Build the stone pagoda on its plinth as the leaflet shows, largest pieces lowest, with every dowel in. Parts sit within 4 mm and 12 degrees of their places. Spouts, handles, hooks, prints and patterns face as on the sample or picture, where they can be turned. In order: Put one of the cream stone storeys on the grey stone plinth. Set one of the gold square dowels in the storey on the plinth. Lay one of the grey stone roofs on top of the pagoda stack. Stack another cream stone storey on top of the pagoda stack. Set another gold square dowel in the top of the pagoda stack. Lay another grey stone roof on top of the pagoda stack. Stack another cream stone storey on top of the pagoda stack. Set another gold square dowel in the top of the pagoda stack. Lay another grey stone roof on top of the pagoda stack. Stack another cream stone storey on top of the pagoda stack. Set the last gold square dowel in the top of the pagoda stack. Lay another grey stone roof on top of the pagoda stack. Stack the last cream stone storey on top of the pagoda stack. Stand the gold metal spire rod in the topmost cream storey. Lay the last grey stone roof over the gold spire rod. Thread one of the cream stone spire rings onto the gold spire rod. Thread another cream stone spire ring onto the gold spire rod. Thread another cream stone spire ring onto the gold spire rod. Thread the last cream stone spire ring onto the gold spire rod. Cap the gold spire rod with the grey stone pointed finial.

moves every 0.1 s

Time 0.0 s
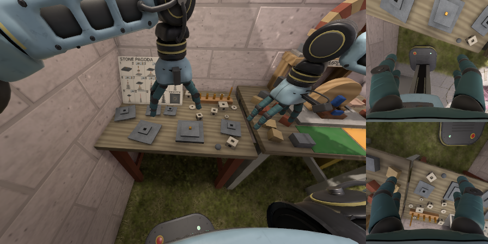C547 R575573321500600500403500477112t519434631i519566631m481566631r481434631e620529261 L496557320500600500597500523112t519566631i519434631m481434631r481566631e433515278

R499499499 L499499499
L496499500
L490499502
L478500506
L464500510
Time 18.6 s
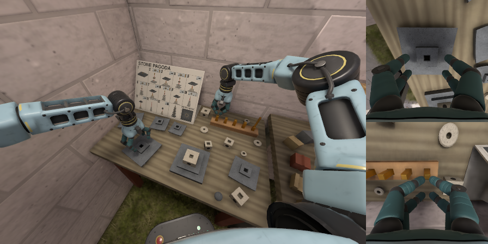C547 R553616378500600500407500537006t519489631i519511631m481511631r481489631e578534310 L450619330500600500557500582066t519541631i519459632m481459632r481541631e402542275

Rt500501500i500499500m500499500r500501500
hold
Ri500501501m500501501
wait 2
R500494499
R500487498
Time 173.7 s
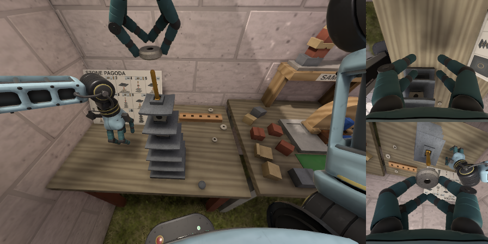C547 R484518320494596526402500478038t519474631i519528631m481506625r481494625e555498289 L443601324500600499504501600040t518528631i519472631m481472631r481528631e400522266

R501512488e506500500
R501511495499500500500t500515496i500476492m500499500r500501500e504500501
Rt500510498i500483496m500507503r500493503
Rt500508499i500486497m500509504r500491504
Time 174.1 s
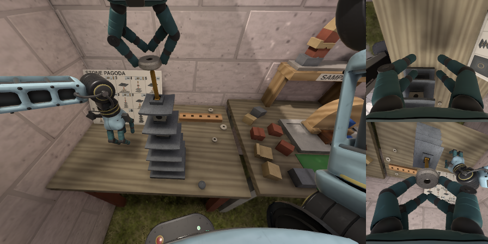C547 R484522317494596526402500479039t519473631i519528631m481508626r481492626e557498289 L443601324500600499504501600040t518528631i519472631m481472631r481528631e400522265

hold
Rm500504501r500496501
Rt500510498i500485496m500501500r500499500
Rm500499499r500501499
Ri500484496
L501499500
R502499499
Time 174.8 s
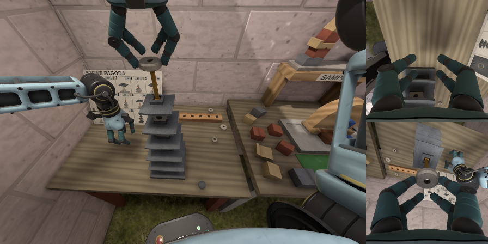C547 R484522317494597525402500479039t519473631i519528631m481514628r481486628e557498289 L443601324500600499504500600040t518528631i519472631m481472631r481528631e400522266

hold
hold
L501499499
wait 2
R501501498500499500500
R501503498500498499500
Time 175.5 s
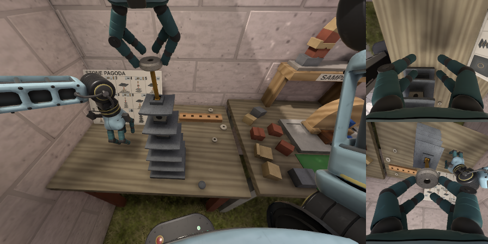C547 R485522317494597525402500479039t519473631i519528631m481514628r481486628e557498289 L443601324500600499504501600040t518528631i519472631m481472631r481528631e401522266

R501506498
R501509498
R501514498
R501518498
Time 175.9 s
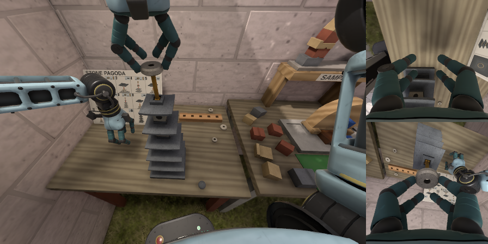C547 R485525317495597525403501477039t519473631i519528631m481514628r481486628e558499290 L443601324500600500504500600040t518528631i519472631m481472631r481528631e401522266

R501521499
R501522499
R502522499
R501522498e507504504
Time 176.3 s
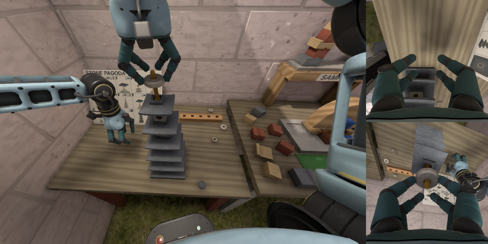C547 R485532317495597525403501477039t519473631i519528631m481514628r481486628e560501292 L443601324500600499504500600040t518528631i519472631m481472631r481528631e401522266

R501522498
R501522498
R501518499t500512497i500481495m500496499r500504499
R501513499t500510498i500484496m500499500r500501500
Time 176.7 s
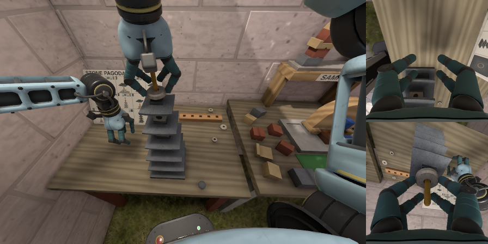C547 R485539317495597525403501477039t519473631i519528631m481513628r481487628e562502294 L443601324500600500504500600040t518528631i519472631m481472631r481528631e401522266

hold
Rm500501501
Rr500499500
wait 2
Rt500505499i500492498
Rt500499500i500499500
R501500499t500498500i500502500m500502500r500498500
Rt500496500i500504500m500504500r500496500
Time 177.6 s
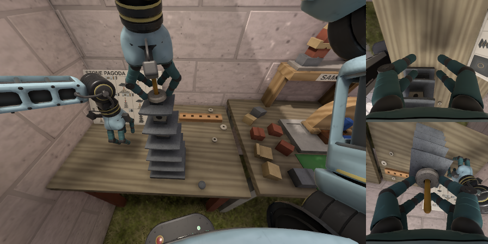C547 R485541317495597525403501477042t519471631i519529631m481513628r481487628e562502294 L443601324500600499504501600040t518528631i519472631m481472631r481528631e401522266

Rt500491500i500510500m500517502r500484502
Rt500491500m500518502r500482503
Rt500497500i500504500m500516502r500484503
Ri500499500m500510501r500490502
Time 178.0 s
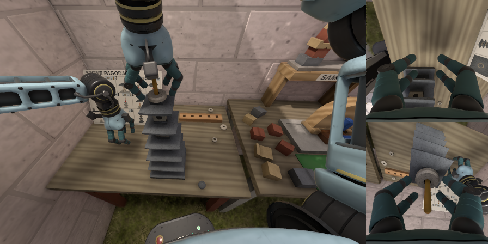C547 R485541317495597525403501477058t519463631i519538631m481529630r481471630e563502294 L443601324500600499504501600040t518528631i519472631m481472631r481528631e401522266

R501496499
R501490499
R501480499r500498500
R500471499m500501500
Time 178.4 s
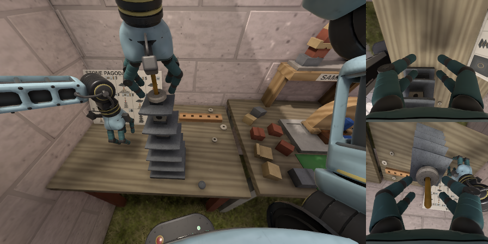C547 R485538317495597525403501477055t519465631i519536631m481534631r481466631e562502294 L443601324500600499504501600040t518528631i519472631m481472631r481528631e401522266

R500465499e491492491
R500462499e490491489
R501459499e488490488
R502456499e485491488
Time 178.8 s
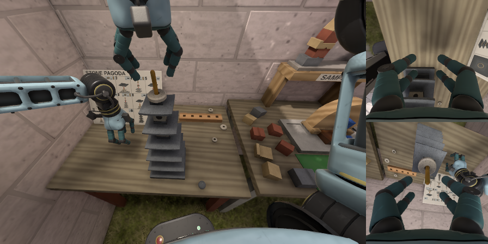C547 R485527317495597525403501477055t519465631i519536631m481534631r481465631e559499290 L443601324500600499504501600040t518528631i519472631m481472631r481528631e401522266

R505456502501500500500
R510460506
R515473511500502500500t500502500i500496500m500497500r500503500
R518490514500506501500t500509499i500487498m500487498r500513498
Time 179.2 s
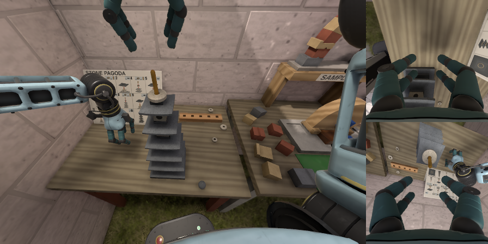C547 R487514319495597525403501477054t519465631i519535631m481534631r481466631e556497288 L443601325500600500504500600040t518528631i519472631m481472631r481528631e401522266

R521509518499512501500t500503500i500495500m500495500r500505500
R525526521498518501500t500511498i500485497m500484497r500516497
R528540523497521501500t500498500i500503500m500504501r500496500e528511512
R530551525497520502500e533515514
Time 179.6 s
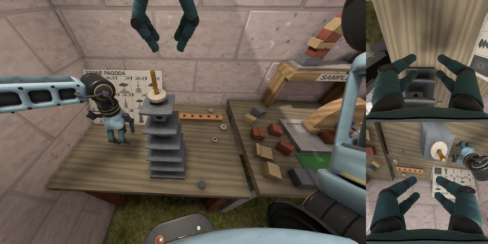C547 R494520325497597524400499493034t519474630i519524630m481523630r481477630e562499291 L443601325500600500504500600040t518528631i519472631m481472631r481528631e401522266

R531557525497519502500t500495501r500492501e535517514
R532560526497518502500i500504501r500496501e533520515
R532560526497518501500e531521514
R533560526497518501500e528523513
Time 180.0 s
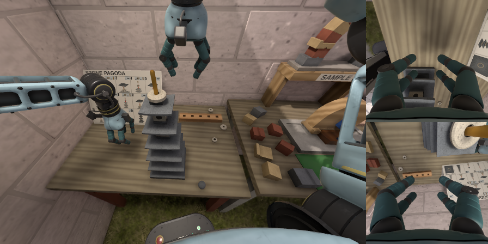C547 R504539334500598521401497515046t519469631i519531631m481531631r481469631e573505295 L443601324500600500504500600040t518528631i519472631m481472631r481528631e400522266

R533560525497518501500e526523512
R535560524497518501500e525524510
R536559524497519501500e524524509
R538559523497519501500e523525508
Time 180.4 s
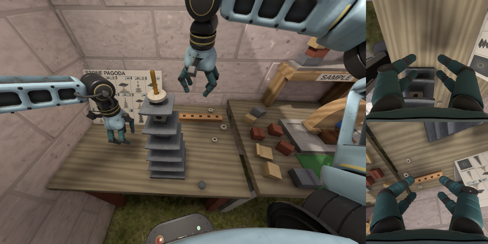C547 R515558342503598517406497535046t519469631i519531631m481531631r481469631e582513298 L443601324500600500504500600040t518528631i519472631m481472631r481528631e400522265

R538558523497519501500e522525507
R540558521497519501500e521525505
R541558521497520502500e520525504
R542557520497520502500e519525503
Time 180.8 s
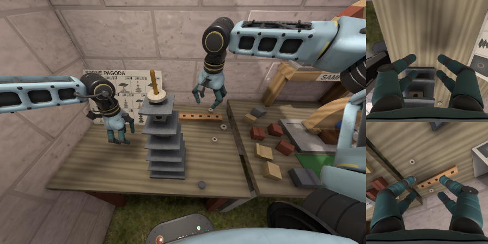C547 R526575349505599513415497552046t519469631i519531631m481531631r481469631e589521300 L443601324500600500504500600040t518528631i519472631m481472631r481528631e400522265

R543556520497521501500e518526503
R543556519497521501500e518532504
R542554517497522501500
R538551516497523501500
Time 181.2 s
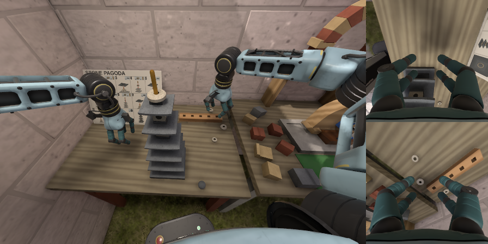C547 R542596356505600507431498573046t519469631i519531631m481531631r481469631e595530301 L443601324500600500504500600040t518528631i519472631m481472631r481528631e400522265

R533545514497522501500e509529504
R528541512498518501500
R525541510499512501500
R524544509
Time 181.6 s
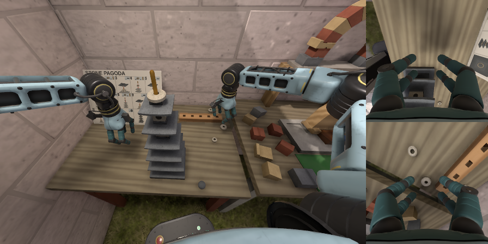C547 R552611361505600503448500586046t519469631i519531631m481531631r481469631e598539302 L443601324500600500504500600040t518528631i519472631m481472631r481528631e400522265

R519543507
R512536505
R505524502
hold
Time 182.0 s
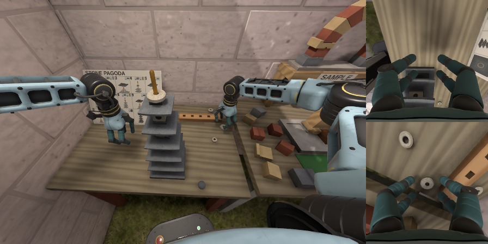C547 R557623363505600502450500587046t519469631i519531631m481531631r481469631e598544303 L443601324500600499504501600040t518528631i519472631m481472631r481528631e400522265

R500504499
hold
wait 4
R499498498
hold
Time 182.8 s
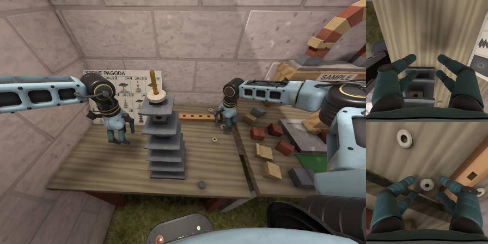C547 R557624363505600503450500587046t519469631i519531631m481531631r481469631e598545303 L443601324500600499504501600040t518528631i519472631m481472631r481528631e400522265

R499499499
R499499499
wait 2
R499507499
R499516499
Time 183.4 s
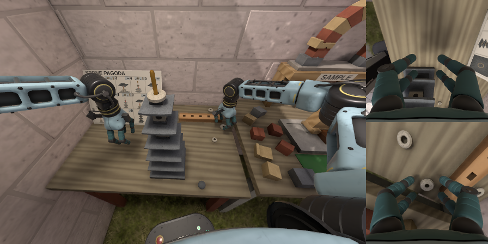C547 R557624363505600503450500587046t519469631i519531631m481531631r481469631e598545303 L443601324500600499504501600040t518528631i519472631m481472631r481528631e400522265

R499524499
R499527499
R500522499
R500515499t500506500i500494500m500494500r500506500
